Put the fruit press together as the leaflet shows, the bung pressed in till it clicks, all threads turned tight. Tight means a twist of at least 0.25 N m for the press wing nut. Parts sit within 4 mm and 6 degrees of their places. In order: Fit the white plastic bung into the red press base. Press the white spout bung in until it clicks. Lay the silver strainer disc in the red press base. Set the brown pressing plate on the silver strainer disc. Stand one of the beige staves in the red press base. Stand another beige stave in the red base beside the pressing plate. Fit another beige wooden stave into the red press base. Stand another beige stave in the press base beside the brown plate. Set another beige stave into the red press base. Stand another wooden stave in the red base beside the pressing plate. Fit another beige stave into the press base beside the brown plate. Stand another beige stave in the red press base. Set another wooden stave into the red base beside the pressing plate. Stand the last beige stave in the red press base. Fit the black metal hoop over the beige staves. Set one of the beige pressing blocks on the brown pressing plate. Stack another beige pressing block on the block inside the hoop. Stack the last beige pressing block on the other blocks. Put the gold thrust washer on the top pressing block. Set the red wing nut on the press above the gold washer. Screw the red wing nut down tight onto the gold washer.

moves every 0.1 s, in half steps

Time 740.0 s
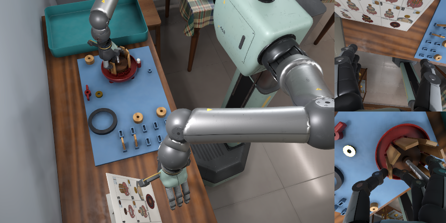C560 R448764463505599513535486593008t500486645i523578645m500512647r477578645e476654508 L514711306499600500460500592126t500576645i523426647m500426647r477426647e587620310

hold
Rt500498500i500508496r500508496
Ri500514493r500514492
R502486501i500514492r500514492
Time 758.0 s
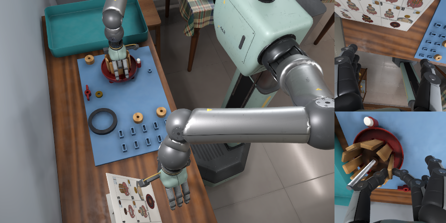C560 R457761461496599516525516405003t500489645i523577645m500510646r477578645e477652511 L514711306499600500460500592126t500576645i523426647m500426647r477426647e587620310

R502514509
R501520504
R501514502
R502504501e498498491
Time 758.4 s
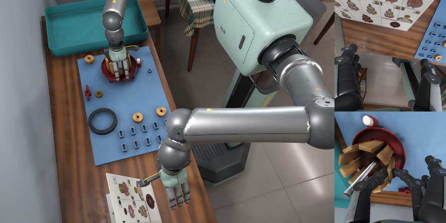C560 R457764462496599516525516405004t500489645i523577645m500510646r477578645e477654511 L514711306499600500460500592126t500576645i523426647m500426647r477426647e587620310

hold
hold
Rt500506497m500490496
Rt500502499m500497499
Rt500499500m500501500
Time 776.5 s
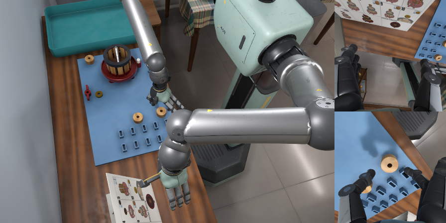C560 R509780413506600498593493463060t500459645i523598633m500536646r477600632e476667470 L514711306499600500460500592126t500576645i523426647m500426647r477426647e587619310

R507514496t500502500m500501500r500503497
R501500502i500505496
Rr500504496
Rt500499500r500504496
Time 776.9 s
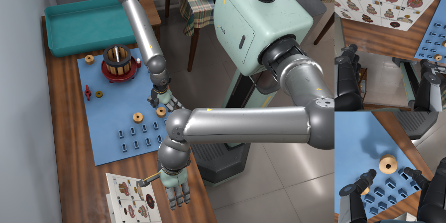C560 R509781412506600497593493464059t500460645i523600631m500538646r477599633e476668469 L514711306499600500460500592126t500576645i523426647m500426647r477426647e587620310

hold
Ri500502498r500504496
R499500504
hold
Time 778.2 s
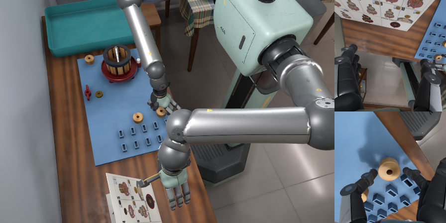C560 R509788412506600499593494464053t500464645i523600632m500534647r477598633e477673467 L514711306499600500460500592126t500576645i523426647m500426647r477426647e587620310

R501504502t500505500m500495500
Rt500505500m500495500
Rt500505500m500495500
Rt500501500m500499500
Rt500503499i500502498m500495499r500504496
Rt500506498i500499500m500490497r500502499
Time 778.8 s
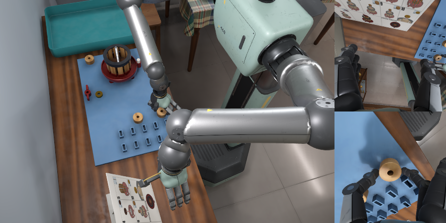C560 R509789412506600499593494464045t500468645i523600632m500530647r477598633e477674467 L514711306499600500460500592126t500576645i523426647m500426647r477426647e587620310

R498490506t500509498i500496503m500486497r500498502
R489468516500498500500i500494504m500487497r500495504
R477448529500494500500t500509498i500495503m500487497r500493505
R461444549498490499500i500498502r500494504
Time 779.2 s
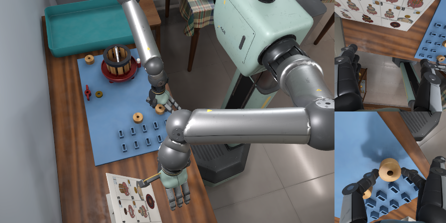C560 R506782415506600499594494466043t500468645i523589640m500529646r477594637e475669471 L514711306499600500460500592126t500576645i523426647m500426647r477426647e587620310

R451448563498490499500r500496503e489446578
R443450569500490500500i500501499r500494504
R443448569500488500500
R445450570500488500500i500498501r500498501
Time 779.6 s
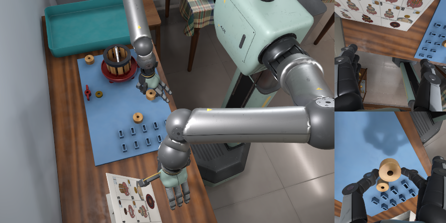C560 R494772429507600499596493474043t500468645i523589640m500529646r477587641e474658489 L514711306499600500460500592126t500576645i523426647m500426647r477426647e587619310

R444448567500488500500i500496502r500499500
R444450567502488501500i500496503r500499500
R443450569502488501500i500495502r500497502
R443450569500490500500i500497501r500495502
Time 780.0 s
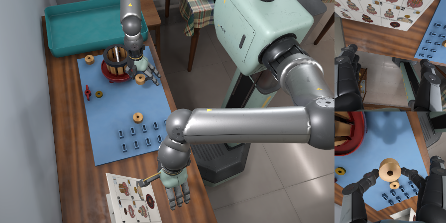C560 R482761443507600499598493483043t500468645i523585643m500529646r477585642e477650507 L514711306499600500460500592126t500576645i523426647m500426647r477426647e587619310

R444450567500490500500i500500499r500496502e524488569
R444450567500488500500i500497501
R444448567499488502500i500495502r500497501
R443448569501488502500
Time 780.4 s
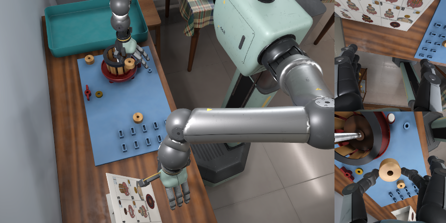C560 R469750458507600499599493492043t500468645i523581644m500529646r477581644e483647523 L514711306499600500460500592126t500576645i523426647m500426647r477426647e587620310

R443450569502488501500
R444450567502488501500
R449458563500490500500
R462482548500492500500
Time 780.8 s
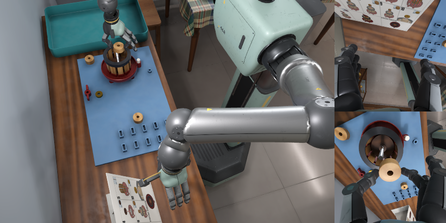C560 R457740472507600499600493500043t500468645i523578645m500529646r477578645e488644532 L514711306499600500460500592126t500576645i523426647m500426647r477426647e587620310

R474502532e502496501
R490506514502498501500
hold
hold
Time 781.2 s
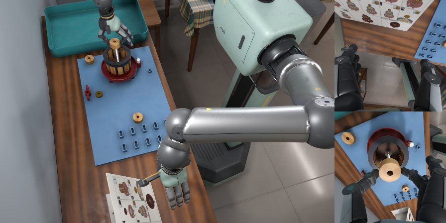C560 R453740476508600500600492502043t500468645i523578645m500529646r477578645e489644532 L514711307499600500460500592126t500576645i523426647m500426647r477426647e587620310

R504498501
hold
hold
R502504501501500502500
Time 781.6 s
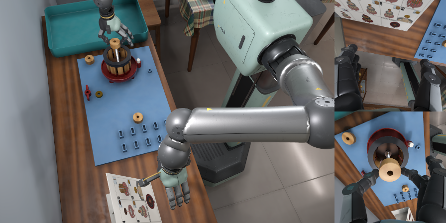C560 R453741476507600500600493502043t500468645i523578645m500529646r477578645e489644532 L514711307499600500460500592126t500576645i523426647m500426647r477426647e587620310

R502510499503500503500
R504512499504500501500
R504510499
R502516501
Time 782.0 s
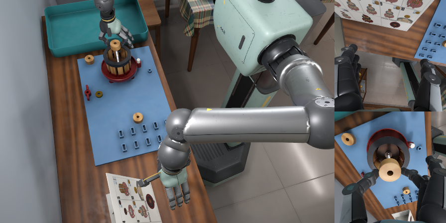C560 R454743476506600502600494502043t500468645i523578645m500529646r477578645e488644531 L514711306499600500460500592126t500576645i523426647m500426647r477426647e587620310

R502524501
R502536501
R502546501
R504554501
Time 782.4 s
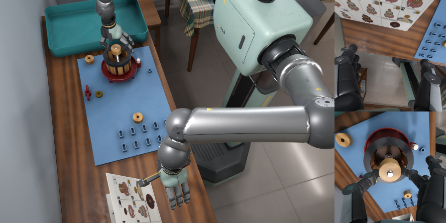C560 R454752476507600502600493502043t500468645i523578645m500529646r477578645e486648530 L514711307499600500460500592126t500576645i523426647m500426647r477426647e587620310

R502558501e486540490
R502550501e488536490
R501536502e491524489
R502518501e494514492
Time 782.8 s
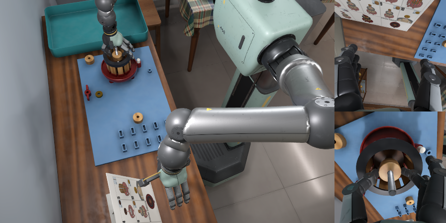C560 R454762476507600502600493502043t500468645i523578645m500529646r477578645e484654529 L514711307499600500460500592126t500576645i523426647m500426647r477426647e587620310

hold
hold
R504498501
hold
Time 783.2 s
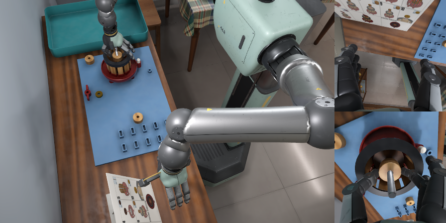C560 R454763476506600502600494502043t500468645i523578645m500529646r477578645e484655529 L514711306499600500460500592126t500576645i523426647m500426647r477426647e587620310

Rt500506499m500491498r500499500
R502498501t500501500m500498500r500499500
Rt500499500m500501500r500501500
Rr500501500
Rt500499500
Rt500499500m500501500
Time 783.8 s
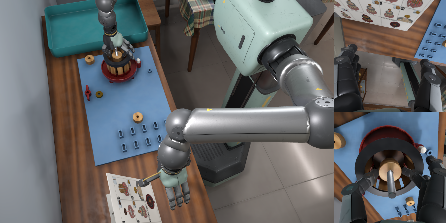C560 R454763476506600502600494502046t500467645i523578645m500531646r477579645e484655529 L514711306499600500460500592126t500576645i523426647m500426647r477426647e587620310

R502492501t500499500
R502470501i500507497r500507497
R502446501i500515492m500501500r500514492
R502426501i500516490m500501500r500518489
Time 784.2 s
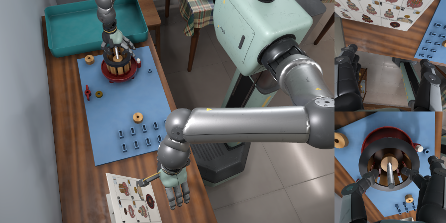C560 R454757476506600502600494502047t500466645i523585642m500531646r477585642e485653530 L514711306499600500460500592126t500576645i523426647m500426647r477426647e587620310

R498426508500498500500t500499500i500513491m500502500
R481458532500490500500i500511492r500510492
R464498556500480500500t500498500m500503500r500506495e506496508
R452532570500476500500t500498500i500504496m500502500
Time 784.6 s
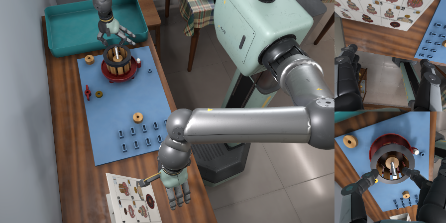C560 R449748482506600502599494510050t500466645i523601631m500533646r477599633e488649534 L514711306499600500460500592126t500576645i523426647m500426647r477426647e587620310

R443548569500474500500t500497500m500502500
R435556561500472500500i500501499m500502500r500502498e483530481
R428556542500470500500t500497500i500502499m500502500e472544465
R420556517499470502500m500502500r500501499e462550442
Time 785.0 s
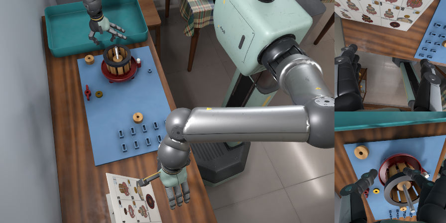C560 R435759494507600503595493530055t500463645i523603629m500535646r477601631e485656531 L514711307499600500460500592126t500576645i523426647m500426647r477426647e587620310

R415558501499472502500t500498500m500502500r500503498e456550419
R413554486500474500500t500498500m500502500e453558393
R422556481500476500500t500498500m500502500r500501499
R449564484499482502500
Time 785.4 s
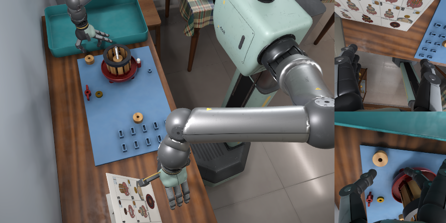C560 R417772493507600503587492548059t500461645i523602630m500537646r477603629e476667510 L514711306499600500460500592126t500576645i523426647m500426647r477426647e587620310

R472562490499490502500e492570425
R491536495499496502500e496548455
Re502516484
hold
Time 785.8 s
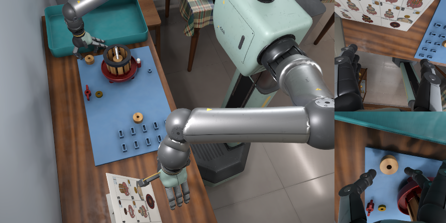C560 R412781491507600503585493552060t500460645i523602630m500538646r477602629e475676502 L514711307499600500460500592126t500576645i523426647m500426647r477426647e587620310

hold
hold
hold
R504500499
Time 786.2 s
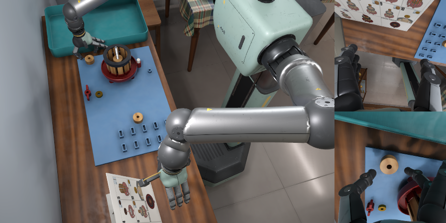C560 R412781491506600503585493552060t500460645i523602630m500538646r477602629e475676502 L514711306499600500460500592126t500576645i523426647m500426647r477426647e587620310

hold
hold
R506512500502500501500
R506526500t500502500m500498500
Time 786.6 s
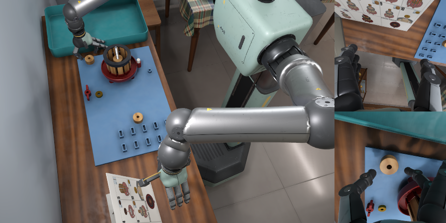C560 R413782491506600504585493552060t500460645i523602630m500538646r477602629e475677501 L514711307499600500460500592126t500576645i523426647m500426647r477426647e587620310

R504532499t500505500m500495500
R504528501
R504516501t500505500m500495500
Rt500505500m500495500
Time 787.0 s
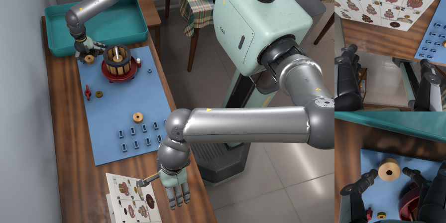C560 R413788491506600504585492552051t500465645i523602630m500533646r477602629e475682498 L514711306499600500460500592126t500576645i523426647m500426647r477426647e587620310

Rt500505500m500495500
Rt500505500m500495500
Rt500501500m500499500
Rt500503499m500495499r500499501
Rt500506499i500497502m500489498r500496504
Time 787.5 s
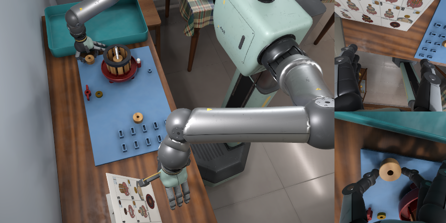C560 R413788491506600504585492552045t500468645i523602630m500530647r477602630e475681498 L514711306499600500460500592126t500576645i523426647m500426647r477426647e587620310

R504494499t500509498i500493506m500486497r500494505
R504476499i500492507r500493506
R506454502t500510498i500494505m500487497r500492506
R508428500i500495504
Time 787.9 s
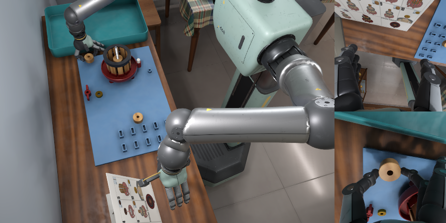C560 R413784491506600504585493552043t500468645i523594637m500529646r477594637e475678501 L514711306499600500460500592126t500576645i523426647m500426647r477426647e587620310

R511412497i500496503r500496503
R522406494500502500500i500497502r500496502
R534406489500504500500
R548412484500506500500
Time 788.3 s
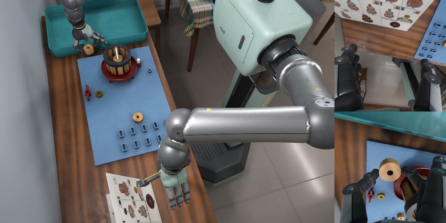C560 R417765490505600504586493551042t500469645i523589640m500529646r477587641e477664513 L514711307499600500460500592126t500576645i523426647m500426647r477426647e587620310

R558420479501508498500i500499500r500495503
R569430476499508498500i500499501r500494503e520452541
R576440471498508499500i500497501e522454539
R581448471500510500500i500496502r500496502e522458533
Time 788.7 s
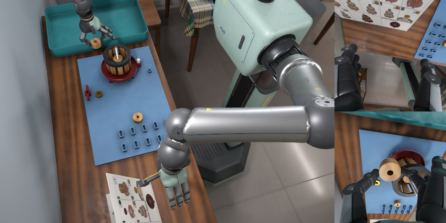C560 R431749484505600503589494546042t500469645i523588641m500529646r477582643e482654525 L514711307499600500460500592126t500576645i523426647m500426647r477426647e587620310

R583452469501510498500i500497501r500496502e520464526
R584452467499510498500i500496502e519464522
R581460469499510498500i500495502e516472517
R565482476499508498500e509488511
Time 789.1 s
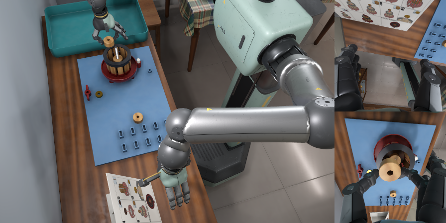C560 R448740478506600503592494539042t500469645i523582643m500529646r477578645e487646531 L514711307499600500460500592126t500576645i523426647m500426647r477426647e587620310

R544504485i500496502
R521508491499502498500
hold
R502498501
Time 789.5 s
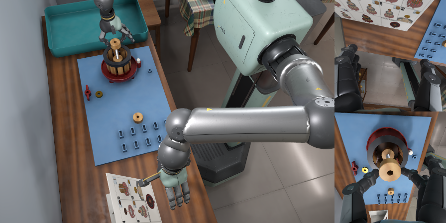C560 R454740476507600502593493537042t500469645i523578645m500529646r477578645e488647532 L514711306499600500460500592126t500576645i523426647m500426647r477426647e587620310

hold
hold
hold
R502504501504500501500
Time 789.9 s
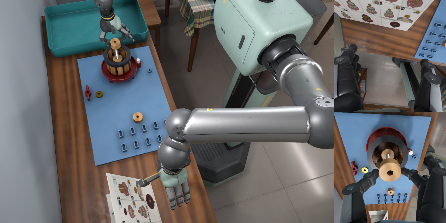C560 R454740476507600502593493537042t500469645i523578645m500529646r477578645e488647532 L514711307499600500460500592126t500576645i523426647m500426647r477426647e587620310

R500510500
R501512498504500501500
R502514499
R504520501
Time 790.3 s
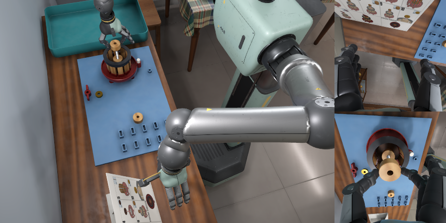C560 R454743475506600505593492537042t500469645i523578645m500529646r477578645e486647530 L514711306499600500460500592126t500576645i523426647m500426647r477426647e587620310

R503526503
R501538502499500502500
R502550501
R502556501
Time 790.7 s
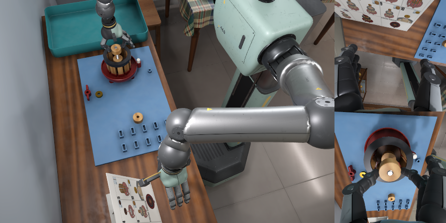C560 R454751476506600505593493537042t500469645i523578645m500529646r477578645e485651530 L514711307499600500460500592126t500576645i523426647m500426647r477426647e587620310

R502556501
R502546501
R504532501
R504514501
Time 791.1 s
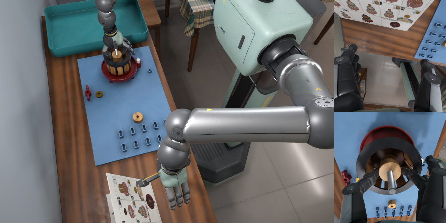C560 R454762476506600505593493537042t500469645i523578645m500529646r477578645e483656528 L514711306499600500460500592126t500576645i523426647m500426647r477426647e587620310

R502502501
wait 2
Rt500507499m500490498
Rt500502500m500496500
Rt500499500m500501500
hold
Rt500499500m500501500
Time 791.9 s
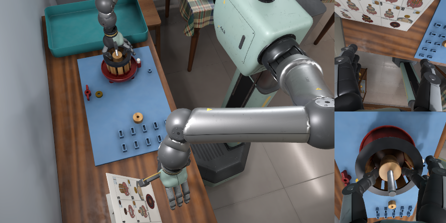C560 R454762476506600505593493537046t500467645i523578645m500530647r477578645e483656528 L514711306499600500460500592126t500576645i523426647m500426647r477426647e587620310

Rt500499500
R502496501t500498500m500501500
R502476501e502484501
R502450501t500499500e505476504
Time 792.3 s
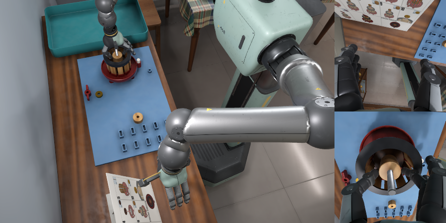C560 R454761476506600505593493537048t500466645i523578645m500531647r477578645e484655528 L514711306499600500460500592126t500576645i523426647m500426647r477426647e587620310

R502428501i500510495m500501500r500510495e509468507
R505424495i500514492m500502500r500514492e508468502
R514450471i500514492r500517489e497476487
R524484442500500500500t500499500i500513491r500515489e483490464
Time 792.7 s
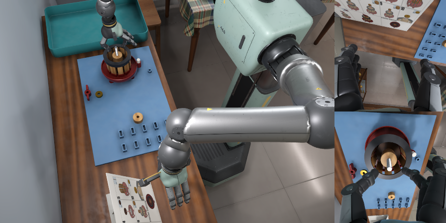C560 R455747473505600504593494537049t500466645i523590639m500533647r477591638e485649529 L514711307499600500460500592126t500576645i523426647m500426647r477426647e587620310

R530516421498500501500i500511491m500501500r500511492e472502443
R535534410t500498500i500508493m500501500r500507495
R538542409498502501500m500502500
R537542411i500503498r500501499
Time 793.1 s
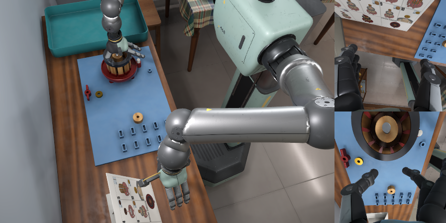C560 R462753455504600504593495536052t500465645i523601630m500534647r477602630e479651516 L514711306499600500460500592126t500576645i523426647m500426647r477426647e587620310

R537542413498500501500t500498500m500502500
R537542413497500503500r500502498
R537542411t500498500m500502500e482524416
R537542413498500501500e487526411
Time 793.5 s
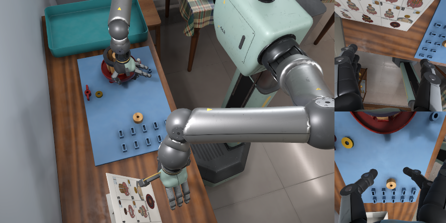C560 R469763435503600502593497536055t500463645i523603629m500535647r477601631e475656498 L514711306499600500460500592126t500576645i523426647m500426647r477426647e587620310

R534540414497500503500t500498500m500502500e492534415
R534540414e497536414
R535540412497502503500t500498500m500502500e502534411
R536542415e509536409
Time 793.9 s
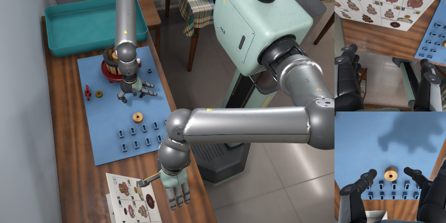C560 R477772416501600501593499536058t500461645i523603629m500537647r477601631e474663479 L514711306499600500460500592126t500576645i523426647m500426647r477426647e587620310

R530548428
R523546448498500501500t500499500
R513530475
hold
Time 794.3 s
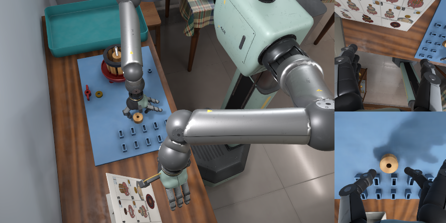C560 R482781404500600501594499535060t500461645i523603629m500538647r477601631e477670466 L514712306499600500460500592126t500576645i523426647m500426647r477426647e587619310

R499498504
hold
hold
hold
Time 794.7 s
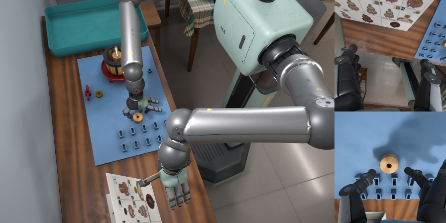C560 R482781404500600500594500535060t500460645i523603629m500538647r477601631e477671467 L514711306499600500460500592126t500576645i523426647m500426647r477426647e587619310

R499498504
hold
R499498504
hold
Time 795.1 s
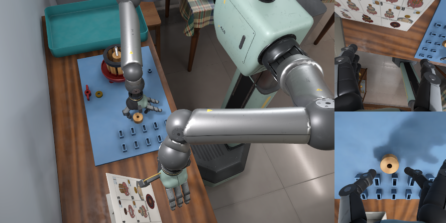C560 R481781404500600500594500535060t500460645i523603629m500538647r477601631e476670467 L514711306499600500460500592126t500576645i523426647m500426647r477426647e587619310

hold
R501498502
R501506502
R501520502
R501530504502500501500t500503500m500496500r500502498
